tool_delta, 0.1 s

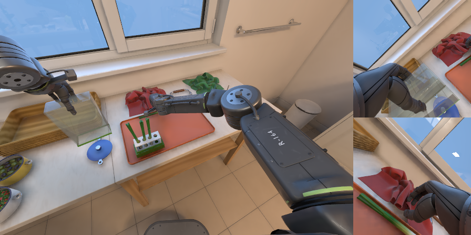R -125 481 538, -16 92 35, -37 -39 84, 18, tips 13 24 105, 20 55 106, 5 55 105, -8 33 56, -18 33 50. L -335 278 316, 0 100 0, 48 0 -88, 52, tips 13 -2 105, 18 -66 105, 3 -67 105, -10 -66 102, -24 -66 92. Base. Head -3 47. Camera 534, 0 73 68, 100 0 0

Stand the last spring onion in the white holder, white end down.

R500500500500500500499t500500499i500500500m500500500r500500500l500500500 L500500500500500500485t499489501i500507499m500502499r500503499l500500500 B500500500
